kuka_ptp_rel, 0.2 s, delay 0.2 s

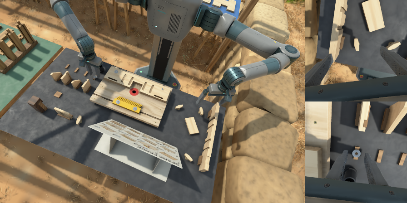R joints 103 57 -121 119 -93 70 -120, 509 -329 837, -1 0 -100, 0 -100 0, 45. L joints 105 73 -103 123 -86 89 71, 470 407 942, 0 0 -100, 38 -93 0, 128. Torso joints 659. Base. Camera 1047 154 1748, -48 -6 -87, -34 93 13

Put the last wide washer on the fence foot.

R: PTP_REL {A1 -0.16, A2 -0.22, A3 -0.64, A4 -0.24, A5 -0.35, A6 -0.70, A7 0.06}
L: PTP_REL {A1 -0.13, A2 0.00, A3 -0.07, A4 0.00, A5 -0.13, A6 -0.14, A7 0.00}
SET_torso({t1 1.3})
